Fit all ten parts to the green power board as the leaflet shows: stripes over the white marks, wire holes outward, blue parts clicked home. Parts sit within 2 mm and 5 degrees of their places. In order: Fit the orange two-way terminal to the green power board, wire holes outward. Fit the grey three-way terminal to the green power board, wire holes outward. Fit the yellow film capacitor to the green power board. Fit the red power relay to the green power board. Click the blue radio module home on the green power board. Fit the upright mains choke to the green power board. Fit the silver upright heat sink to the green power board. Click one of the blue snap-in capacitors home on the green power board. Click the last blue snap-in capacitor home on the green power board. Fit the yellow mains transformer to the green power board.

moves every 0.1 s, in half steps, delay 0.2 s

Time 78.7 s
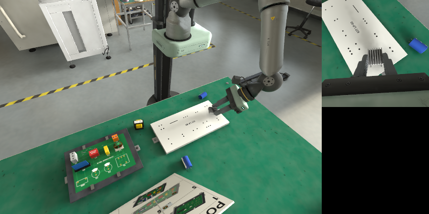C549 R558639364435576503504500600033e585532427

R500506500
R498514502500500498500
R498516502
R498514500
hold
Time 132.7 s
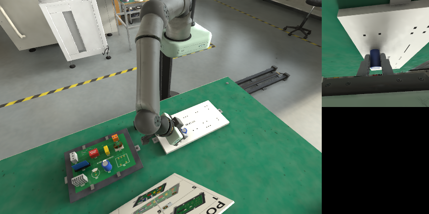C549 R522641335557576530454500589023e491555398

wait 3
R500500500500500500510
R500500500500500500509
hold
hold
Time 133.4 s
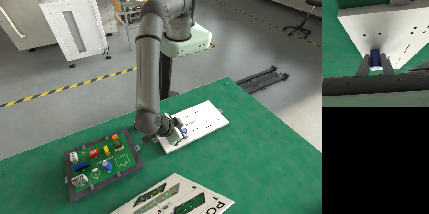C549 R522641335557577530454500589033e491555398

R500498500
R500494500
R500486500
R500474500
R500464500498500502500
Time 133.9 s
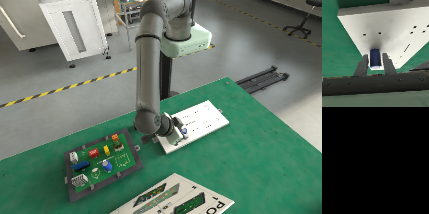C549 R522641335557577530454500589032e491554398

R498456500496498504500
R498456500492498510500
R498462498489498518500
R500472498485496525500
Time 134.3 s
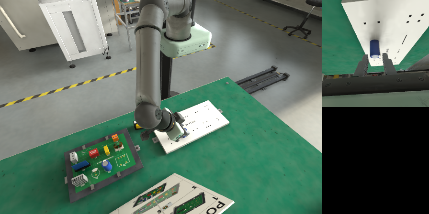C549 R522633335556578529453501589032e491548399

R500486498481494527500
R498494498479494527500
R496498498479494529500
R498500498479494529500
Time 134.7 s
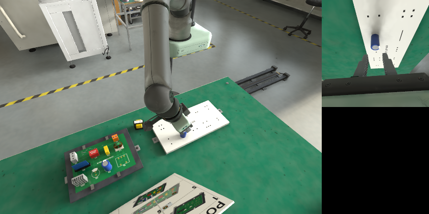C549 R522627334541589521451502587032e495534403

R498502498479494529500
R498500498479494529500
R498500498481494529500
R498500498481496529500
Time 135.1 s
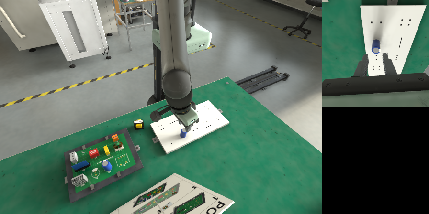C549 R521627334520598507446505584032e503522406

R498500498479496529500
R498498498479494531503
R498498498479494531500
R498500498479494529500
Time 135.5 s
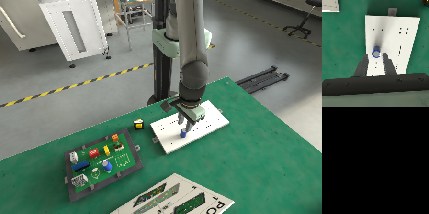C549 R520627333495599490441505581032e518513411

R498500498479494529500
R498500498481496529500
R500498498481496529500
R498502498479494529500
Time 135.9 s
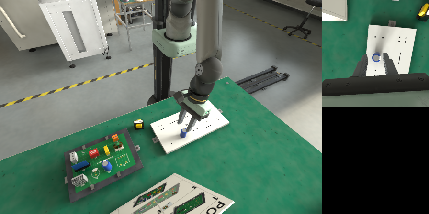C549 R520627333475593475437504577035e534510414

R498512500479494529500
R500516500483496525500
R500514498489498516500
R498510498492498510500
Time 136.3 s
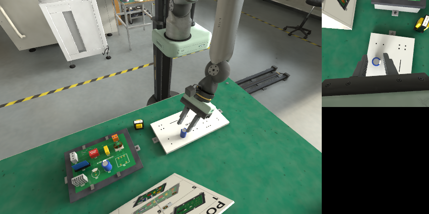C549 R519628333459583462433502575035e552513416

hold
hold
hold
hold
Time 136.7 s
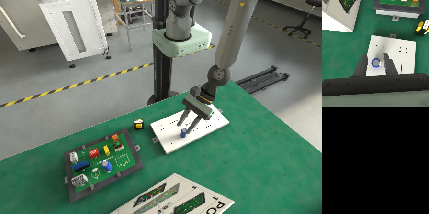C549 R519630332453577456432501574035e564519418

R500512500
R500524500
R502536502500498500500
R502540504
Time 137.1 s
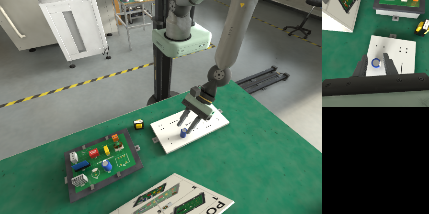C549 R519631332453577456432500573035e564520417

R500532502500498502500
R502518500
R502508502
hold
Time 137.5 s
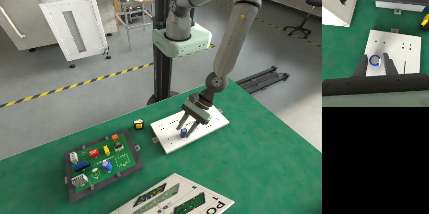C549 R520639333453577456431500573035e568527416

hold
R500500500500500500465
hold
hold
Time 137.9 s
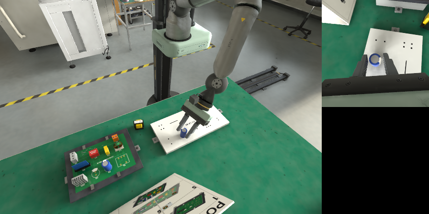C549 R520640333453576456431500572035e569528415

hold
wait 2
R498494500
R500486500
R500476500
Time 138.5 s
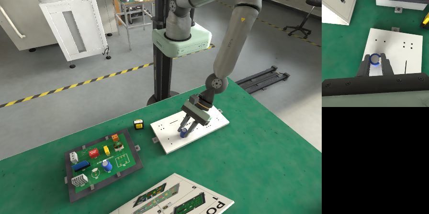C549 R520640333453576456431500572023e568527416

R498464498
R488456492
R473450485
R447448472
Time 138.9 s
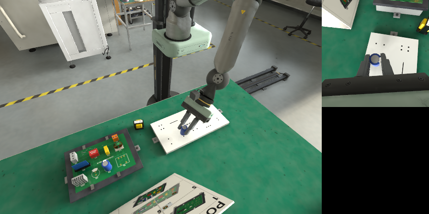C549 R519633333453576455431500572023e566523417

R426448461
R410456453
R408466450
R406480448
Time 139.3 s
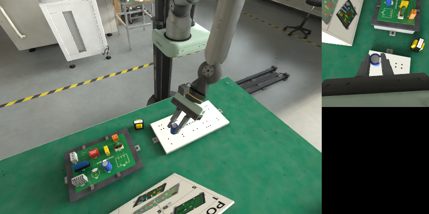C549 R506622326453576456431500573023e553515416

R406490450e425518469
R406496450500502500500
R406500450
R404500450
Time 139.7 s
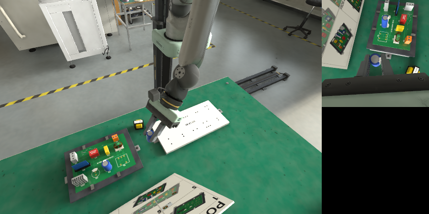C549 R483619314453577457432499573023e530518408

R406500450
R408500450
R406500450
R410500453498500500500
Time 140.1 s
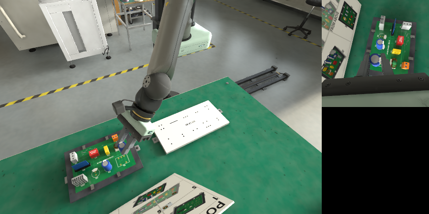C549 R464619304453577457432499573023e516524403

R420502457
R441508468
R463518479
R484530489
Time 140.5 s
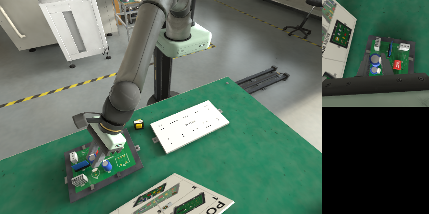C549 R446619294453577457432500574023e499537400

R496540496
R500542500
R502536500
R502524500
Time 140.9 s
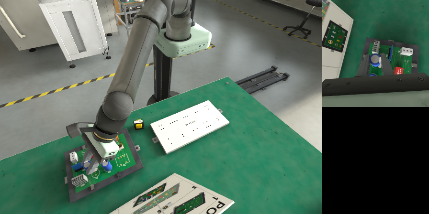C549 R442626292453577456432500573023e495546398

R500514502
hold
R500502500
hold
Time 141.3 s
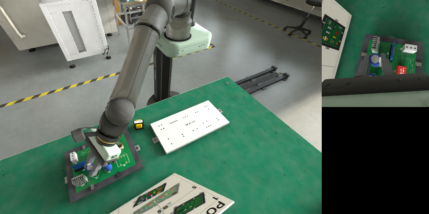C549 R442631293453576456432500573023e496550397

hold
R500502498
R502506498
R504510498
R502508500
R500508500
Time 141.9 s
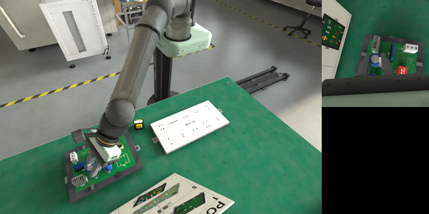C549 R442632292453577456432500573023e496551397

R500508500
R500508500
R500510500
R500512500
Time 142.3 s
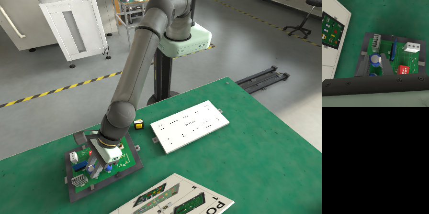C549 R443633292453576456432500573023e496552397

R500514500
R500518500
R500520500
R500522500
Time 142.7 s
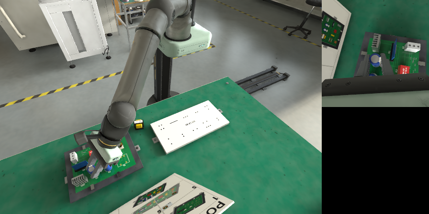C549 R443634292452576456432500573023e496552397

R500522500
R500524500
R500526500
R502522500
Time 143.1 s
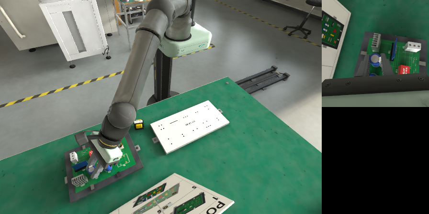C549 R443634292452576456432500573023e496553396

hold
hold
R500512500
R500502500
R500500500
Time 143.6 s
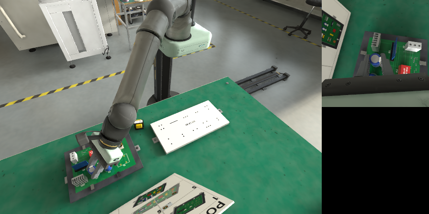C549 R443635292452575456432500573023e496553396

R500498500
hold
hold
hold
R500498500500500500510
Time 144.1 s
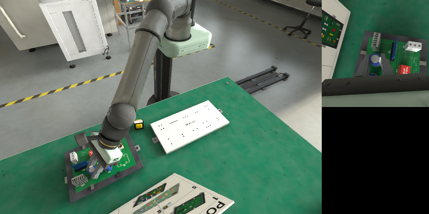C549 R443635292453576456432500573023e496553396

R500498500500500500509
hold
hold
R500500500
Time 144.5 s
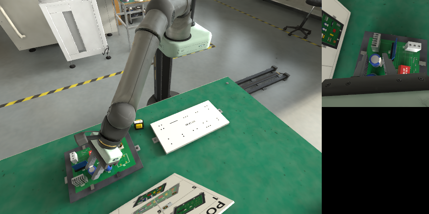C549 R443635292453576456432500573032e496553396

R500496500
R500490500
R500480500
R500470502
R504460506502502496500
R509456514504504492500
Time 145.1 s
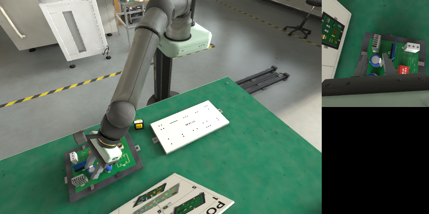C549 R443632292453576456432500573032e496551397

R515462527509508484500
R522472539513510477500
R526484543515510473500
R528496547515512469500
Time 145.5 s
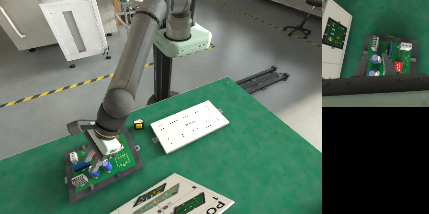C549 R445623295456581460435502576032e494543399

R528500547515512469500
R528500549517512469503
R530502547517512469500
R530502547515512469503
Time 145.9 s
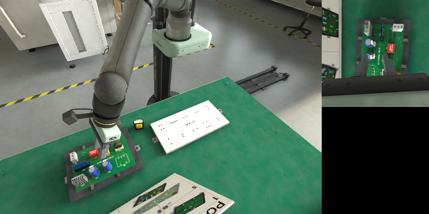C549 R451621307474593474443507582032e488536404

R528502549517512469500
R528502549517512469500
R530502547517512469500
R530500547515512469504
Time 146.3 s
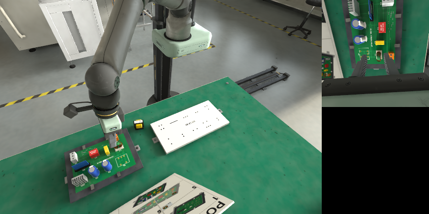C549 R457621316492599485452509587038e484534407

R528502547515512469500
R530500549517512469500
R530500547517512469500
R528502547517512469500
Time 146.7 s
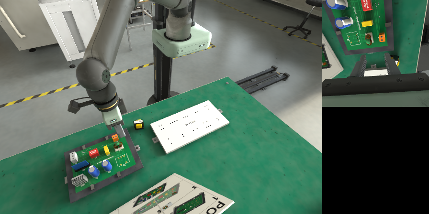C549 R464622326514599496462509592042e478533410

R528510549517512469500
R528518547515512469500
R528530545515512471500
R526538541513512473500
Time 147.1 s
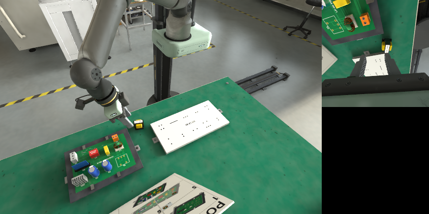C549 R471623338539592506474505596042e471534415

R519540529509508480500
R511536518506504488500
R506526508504502494500
R502514504
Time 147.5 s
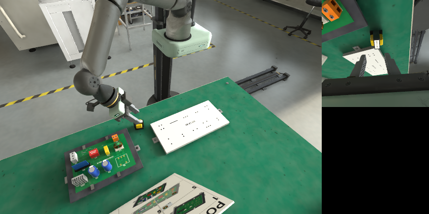C549 R476630345554584510481501598042e466538416

R498506500
hold
hold
hold
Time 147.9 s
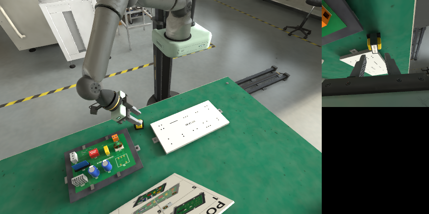C549 R477634346556582510482500598042e465541416

R500512500
R500526500
R500536500
R500540502
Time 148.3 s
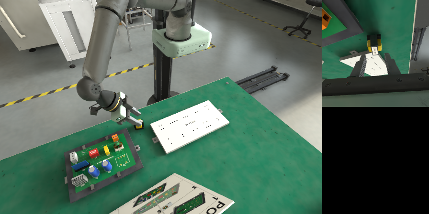C549 R476635346556582510482500598042e465542416

R498532500500498500500
R498520500
R500510500
hold
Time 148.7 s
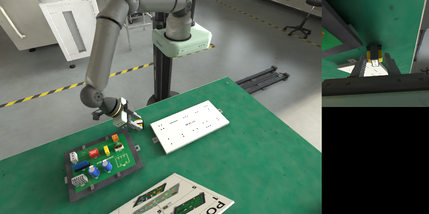C549 R476643346556582511481500598042e464547414

hold
R500500500500500500460
R500498500500500500460
R500500500500500500460
R500500500
R500500500500500500468
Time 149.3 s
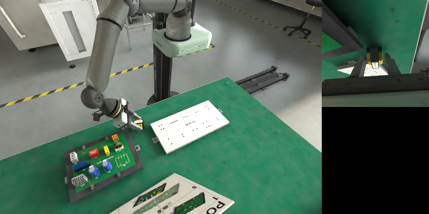C549 R476643346556582511481500598042e464548414

hold
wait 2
R500494500
R500488500
R500474500
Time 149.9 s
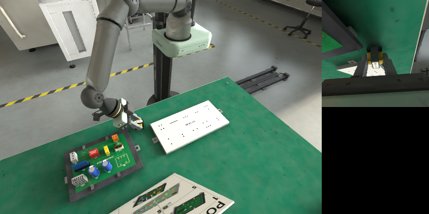C549 R476643346556582511481500598032e464548414

R500462498500502500500
R498452496500506500500
R498448494500510500500
R498444490500520498500
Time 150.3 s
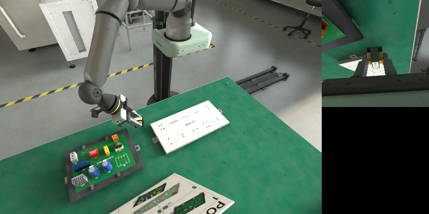C549 R476636346556582510483500599032e465542416

R495446484500530498500
R495450480500536500500
R495456480500538500500
R495470480500538500500
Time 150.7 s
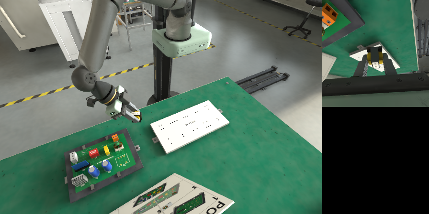C549 R475624342557582498504500600032e465533420

R493484478500538500500
R495494478500538500500
R495498480500538500500
R493498480500538500500
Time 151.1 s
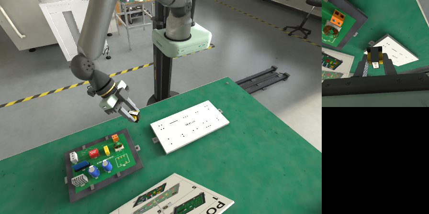C549 R474620338555582484529500596032e465528423

R493500480500538500500
R493498480500538500500
R495498480500538500500
R495500480500538500500
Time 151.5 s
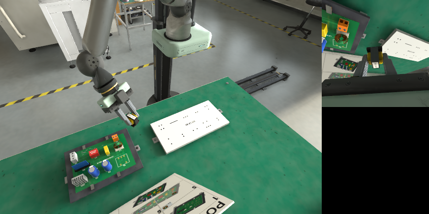C549 R473620334548582468556500583032e466523425

R495498480500536500500
R493498480500536500500
R493498480498538500500
R493500480500538500500
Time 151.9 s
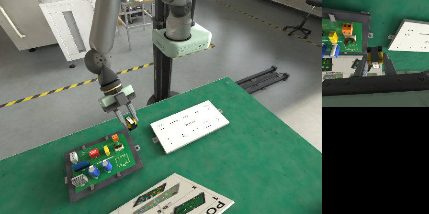C549 R472620329537582456577499564032e469519426

R495498480500538500500
R495498480500538500500
R493498482500538500500
R493500480500538502500
